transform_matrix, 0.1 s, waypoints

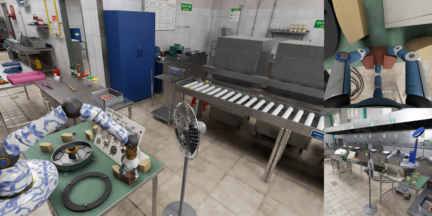R 582 -117 50, -1 12 -99, 92 -39 -6, 49, tips 0 -31 147, 29 16 147, -28 16 147. Base. Camera 275 -875 880, 50 74 -44, 84 -55 3
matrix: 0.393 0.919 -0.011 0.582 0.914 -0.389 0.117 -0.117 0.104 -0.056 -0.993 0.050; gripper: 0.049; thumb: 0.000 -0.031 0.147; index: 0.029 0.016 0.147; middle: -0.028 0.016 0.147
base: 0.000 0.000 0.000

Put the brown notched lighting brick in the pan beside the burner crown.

matrix: 0.393 0.919 -0.010 0.583 0.914 -0.389 0.117 -0.117 0.104 -0.055 -0.993 0.050; gripper: 0.031; thumb: 0.000 -0.024 0.144; index: 0.021 0.012 0.144; middle: -0.019 0.011 0.144
